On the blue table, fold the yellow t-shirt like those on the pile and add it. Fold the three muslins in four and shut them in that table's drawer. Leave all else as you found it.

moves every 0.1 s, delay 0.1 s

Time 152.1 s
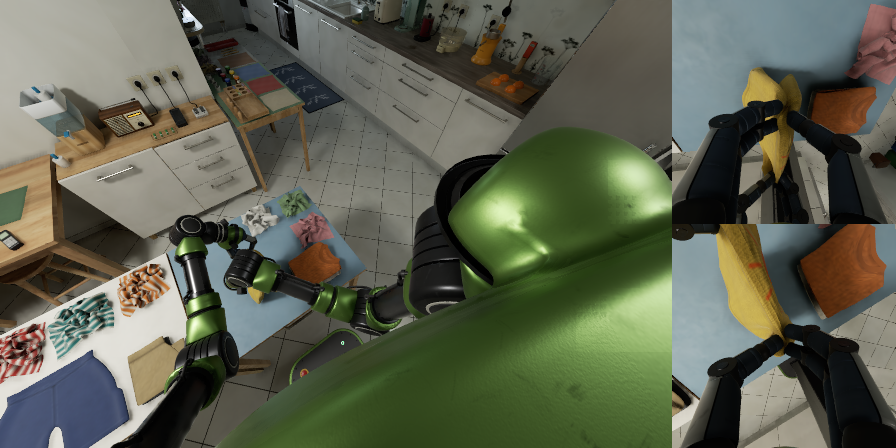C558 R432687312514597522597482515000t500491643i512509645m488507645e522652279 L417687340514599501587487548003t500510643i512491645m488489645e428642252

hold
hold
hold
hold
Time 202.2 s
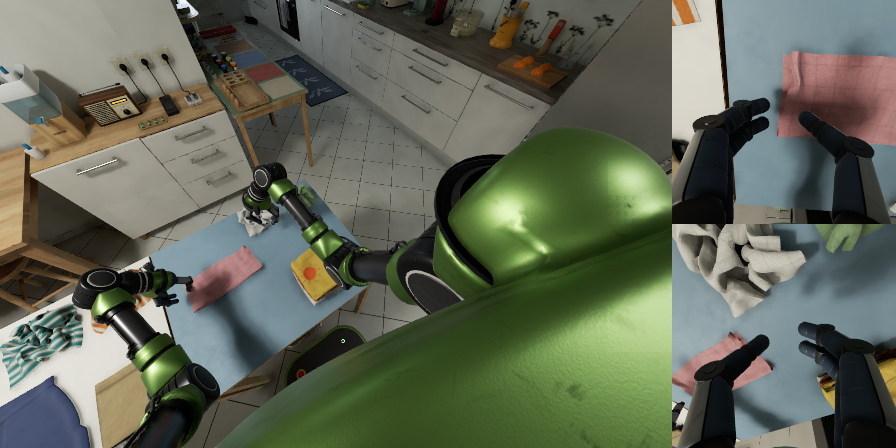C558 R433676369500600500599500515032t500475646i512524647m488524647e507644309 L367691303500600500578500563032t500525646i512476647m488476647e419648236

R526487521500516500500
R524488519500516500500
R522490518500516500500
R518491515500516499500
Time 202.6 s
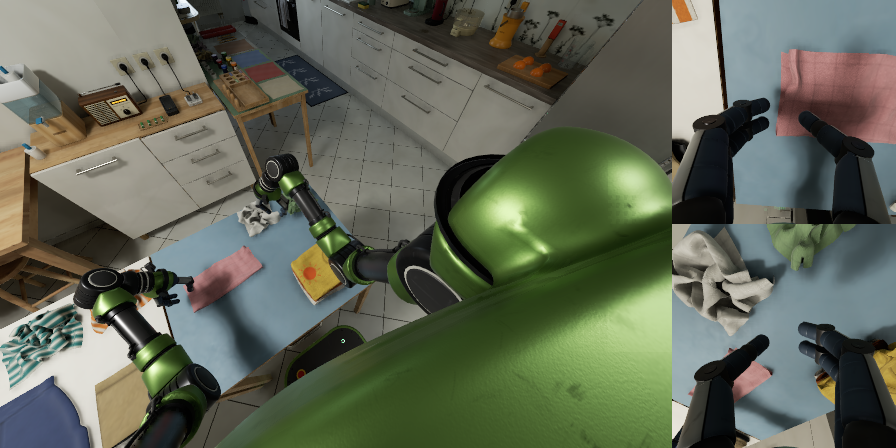C558 R442671376500600500600500497032t500475646i512524647m488524647e510644311 L368691303500600500578500562032t500525646i512476647m488476647e420648236

R514493512500515499500
R509495507501511500500
R505497503501506500500
hold
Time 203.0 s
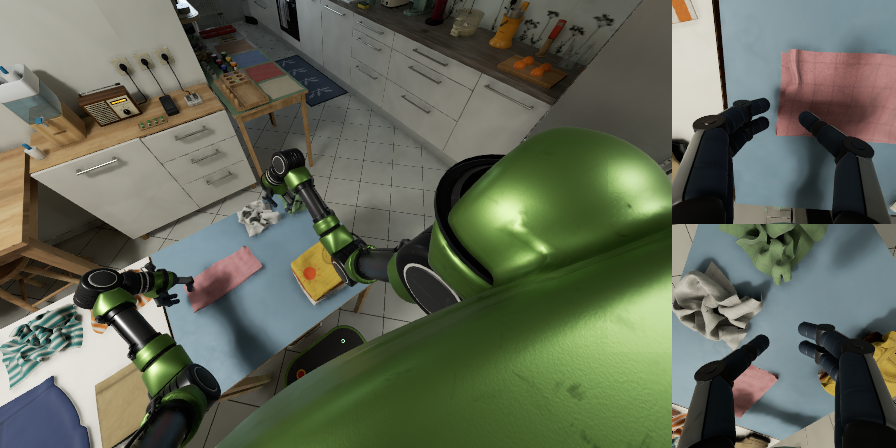C558 R447669380500600500598500480032t500475646i512524647m488524647e511644311 L368691303500600500578500562032t500525646i512476647m488476647e419648236

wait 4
R500499499
hold
hold
L501504501i500499500m500499500
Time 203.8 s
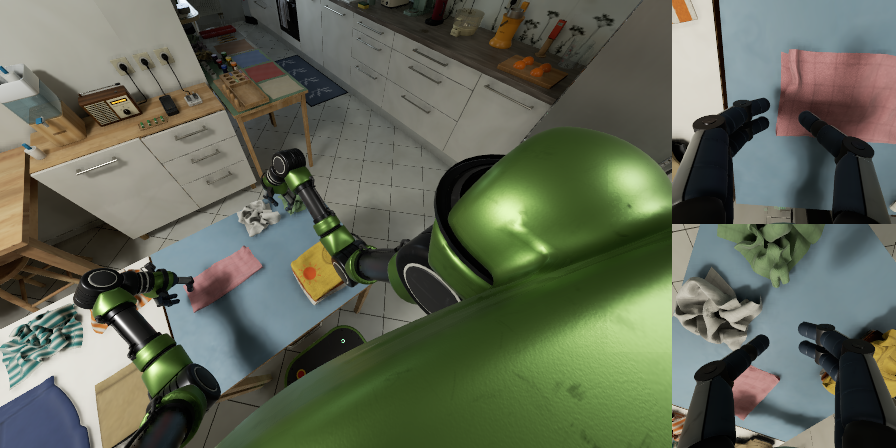C558 R447669381500600500598500478032t500475646i512524647m488524647e511645311 L368691303500600500578500562032t500525646i512476647m488476647e419648236

L502509503t500501500
L503515505
L503518506t500501500i500499500m500499500
L502519506
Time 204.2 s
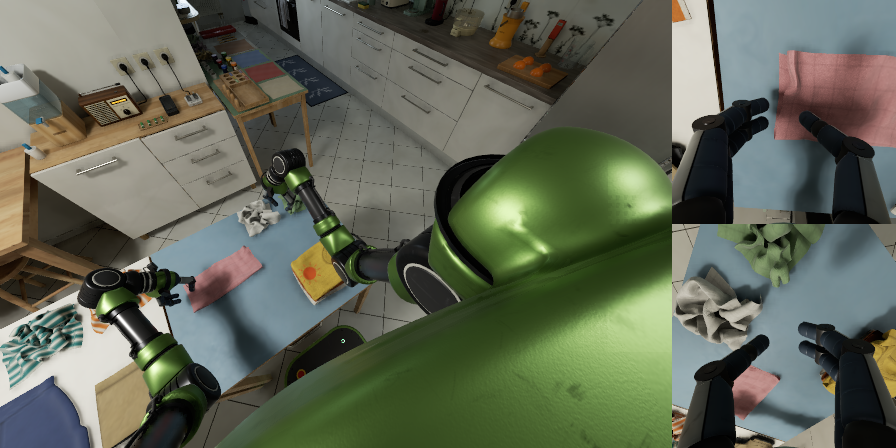C558 R447669381500600500598500478032t500475646i512524647m488524647e511645311 L368692303500600500578500562033t500526646i512475647m488476647e420648236

L502517504
L501514502
L501512501
L501509500
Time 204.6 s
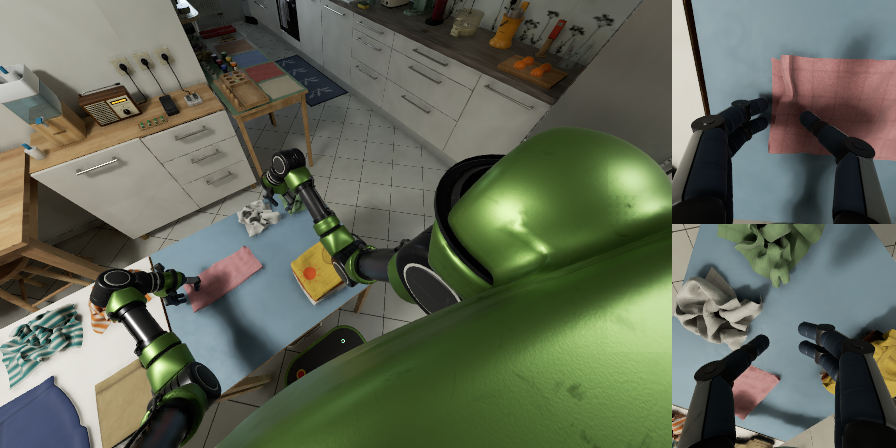C558 R447669381500600500598500478032t500475646i512524647m488524647e511645311 L369699305500600500578500562034t500526646i512475647m488475647e420648237

L501506500t500499500i500501500m500501500
L502503501t500496499i500504499m500503499
L504502502t500497500i500504500m500503500
L504502502t500498500i500502500m500502500
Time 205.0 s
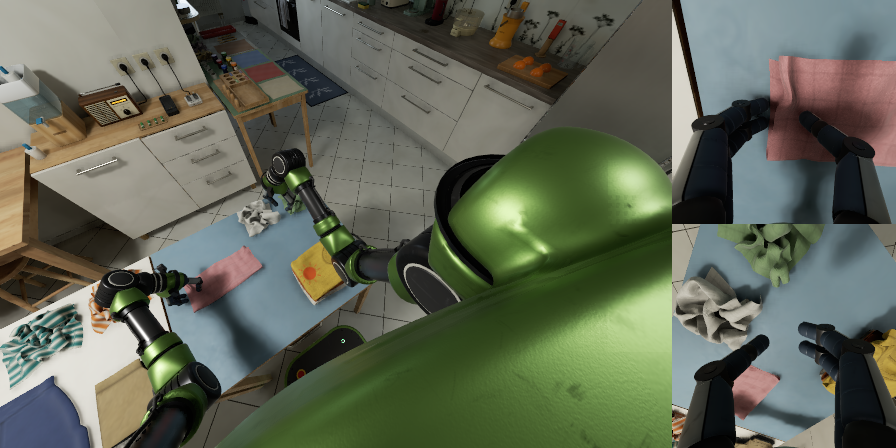C558 R447669381500600500598500478032t500475646i512524647m488524647e511645311 L369701306500600501578500562032t500525645i512476647m488476646e420648237

L504502501t500494499i500504499m500505499
L504502501t500501500i500501500m500501500
L504501501t500496499i500504499m500504499
L503501501t500492498i500507498m500507498
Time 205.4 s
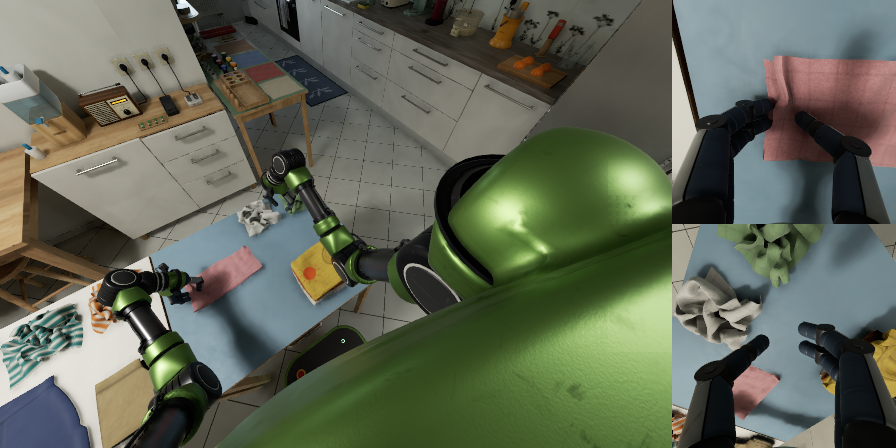C558 R449670378500600500598500478032t500475646i512524647m488524647e514645308 L372703303500600501578500563024t500520644i512479646m488479646e423649234

L503501501t500490497i500510498m500509498
L503501501t500491497i500508498m500508498
L503500501t500494498i500506499m500506499
L503499501t500495499i500505499m500505499
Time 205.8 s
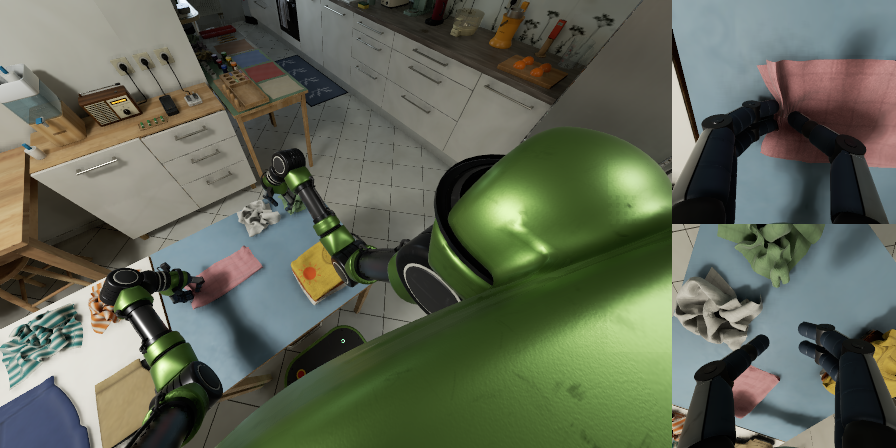C558 R447669381500600500598500478032t500475646i512524647m488524647e511645311 L371702307500600500578500562008t500512642i512487644m488486644e420648237

L503499501
Lt500497500i500504500m500503500
L502499501t500497500m500503500
L502499501t500496499i500504499m500504499
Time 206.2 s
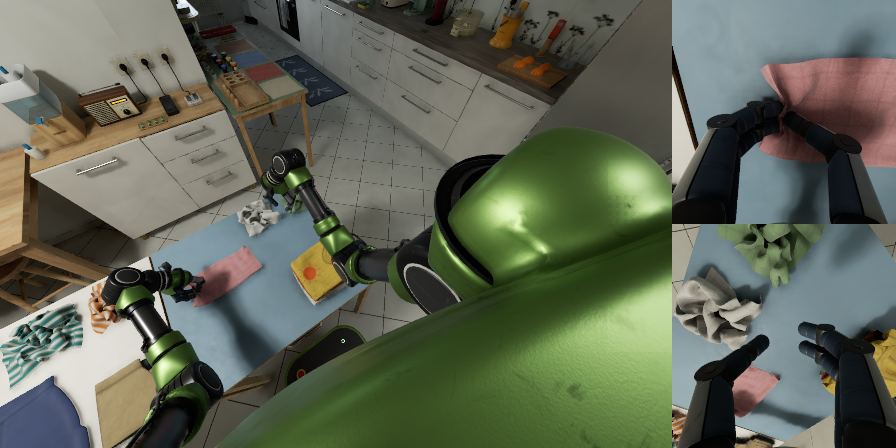C558 R447669381500600500598500478032t500475646i512524647m488524647e511645311 L371702308500600500578500562001t500508641i512491644m488490644e421648237

L503499501t500495499i500505499m500505499
hold
Lm500505499
Lt500494498i500506498m500506498
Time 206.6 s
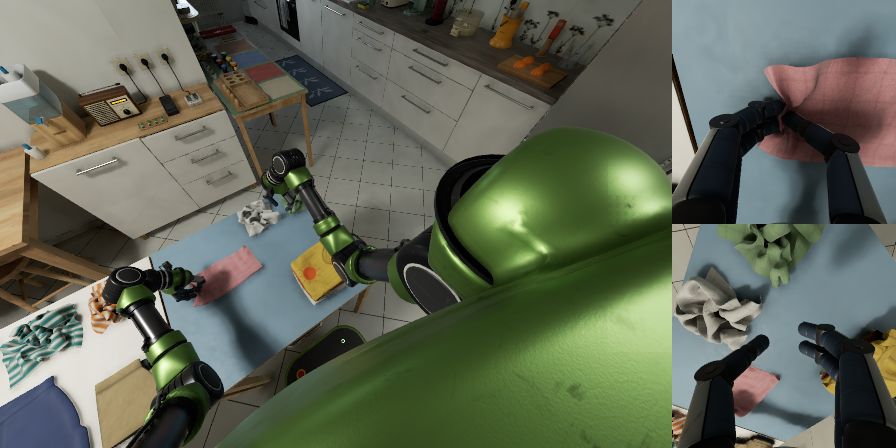C558 R447669381500600500598500478032t500475646i512524647m488524647e511645311 L372702308500600500578500562000t500508642i512491645m488490645e421648237

hold
hold
L501496500
L502491500500499500500
L503485501500498500500m500506498
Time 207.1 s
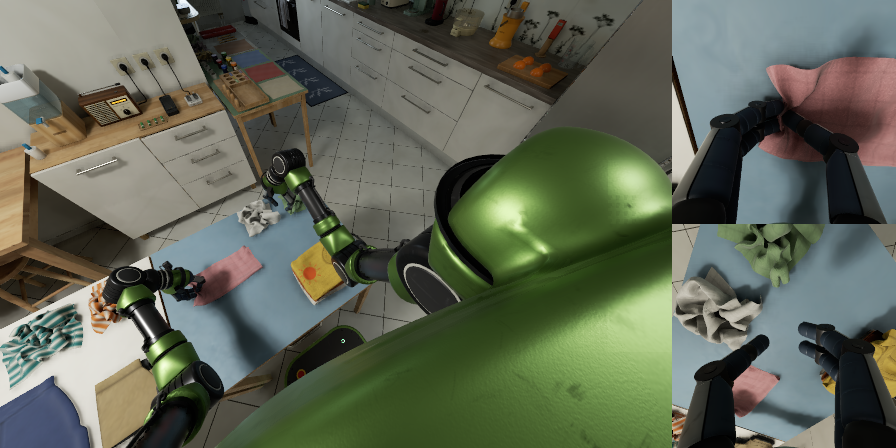C558 R447669381500600500598500478032t500475646i512524647m488524647e511645311 L372702308500600500578500562000t500507643i512492645m488491645e421648237

L504482502i500507497m500506498
L505480503500498500500
L505479503500498500500t500494497
L507479505499498501500
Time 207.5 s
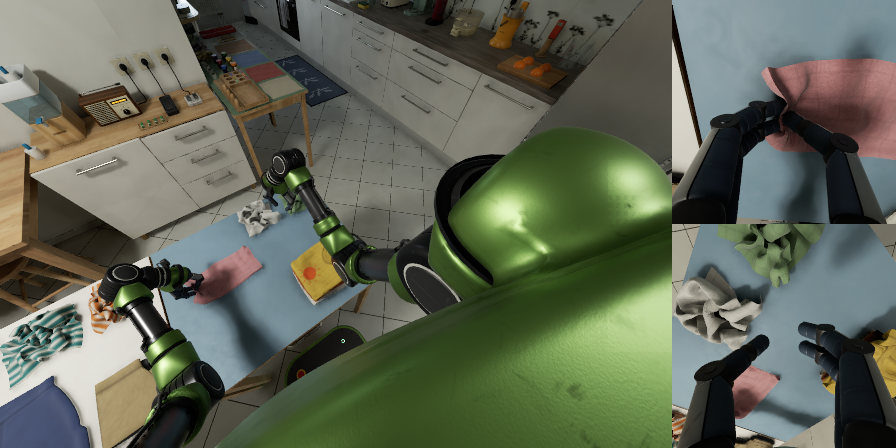C558 R447669381500600500598500478032t500475646i512524647m488524647e511645311 L373697309500600500577500564000t500507643i512492645m488491645e421648237

L509480506498498502500
L512480508497498503500
L513479509497498504500
L514480510498497504500
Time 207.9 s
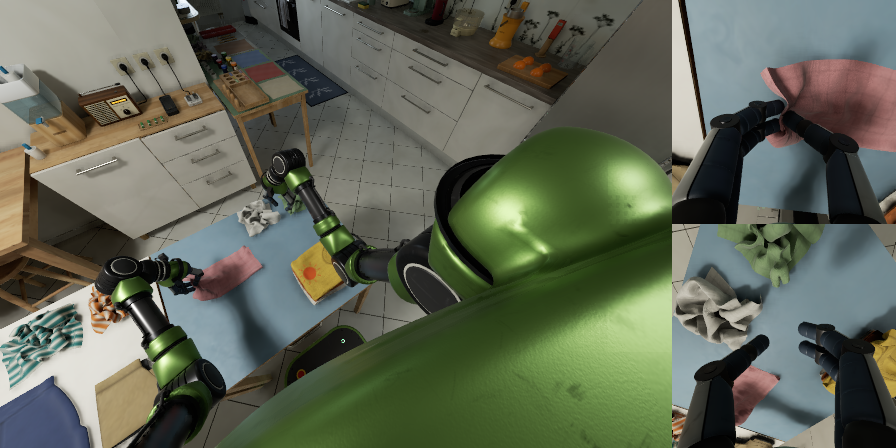C558 R447669381500600500598500478032t500475646i512524647m488524647e511645311 L375690311498600498575503566000t500507642i512492645m488491645e422648238

L514481510498497504500
L513484509498497503500
L511487508497498503500
L507492504
